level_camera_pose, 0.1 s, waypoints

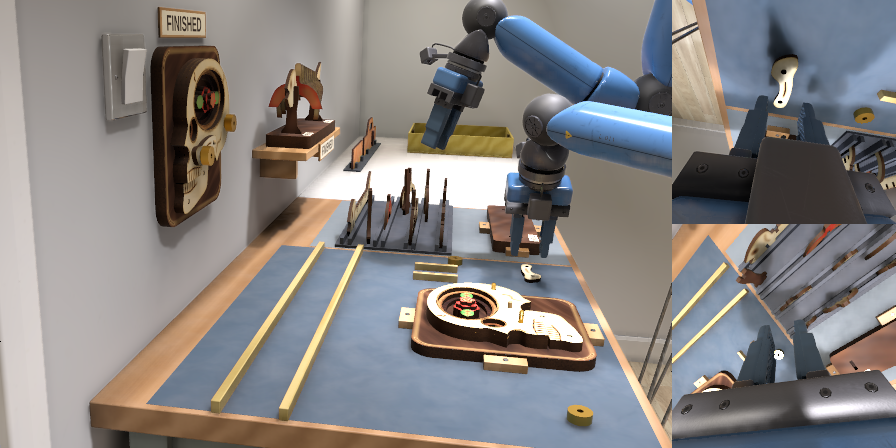R 181 175 1268, -31 95 4, 60 16 79, 24. L 324 322 1116, 4 95 30, -99 0 14, 35. Camera 371, 1 25 97, 100 -3 0
R545544567469595504560516579024 L581580529504595530401500514035

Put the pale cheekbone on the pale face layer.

R545544567469595503560516579024 L581584530504595531401500515029
